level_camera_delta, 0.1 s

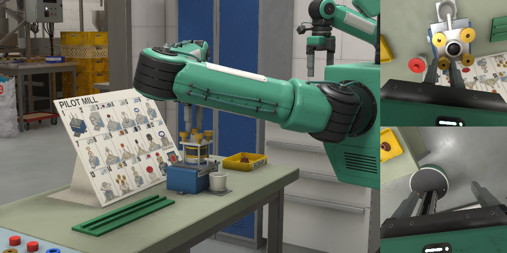R 440 136 1861, 1 100 0, 69 -1 72, 110. L 10 268 1543, 0 100 0, -80 0 -60, 24. Camera 440, 0 17 99, 100 0 0

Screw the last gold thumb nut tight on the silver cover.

R500500500 L500501500500555500477
